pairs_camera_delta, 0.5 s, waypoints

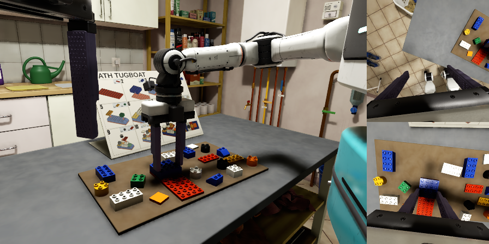R -40 108 624, -2 97 26, 83 -12 55, 57. L -137 23 219, -3 96 26, 32 -24 92, 128. Base. Camera 318, 3 -97 -26

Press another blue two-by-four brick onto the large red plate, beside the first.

R: position x=-1 y=+17 z=+4 rotation rx=+0.1 ry=+0.0 rz=+0.1 grip=-10 | L: position x=+0 y=+0 z=+0 | base forward=+0 left=+0 turn_left=+0.0
